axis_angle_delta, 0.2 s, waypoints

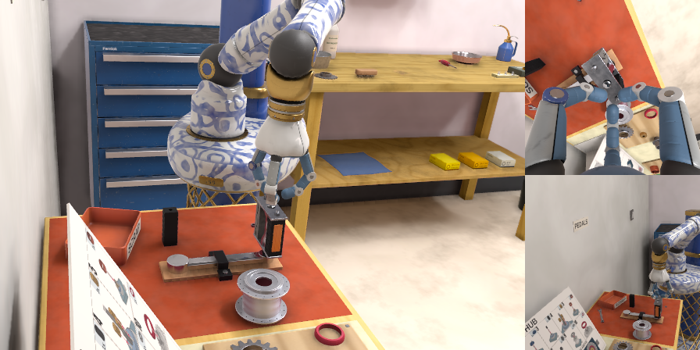R 521 237 138, -1 -1 -100, 53 85 -1, 18, tips 0 -17 133, 15 8 132, -14 9 133. Base. Camera 1398 366 555, -91 -16 -39, -21 97 9

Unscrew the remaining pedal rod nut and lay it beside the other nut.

position: 1.5 0.7 -0.2; rotation: 0.11 -0.25 -0.96 2.6; gripper: 1.8; thumb: 0.0 0.0 0.0; index: 0.1 -0.1 0.0; middle: 0.0 0.0 0.0
base: 0.0 0.0 -0.1
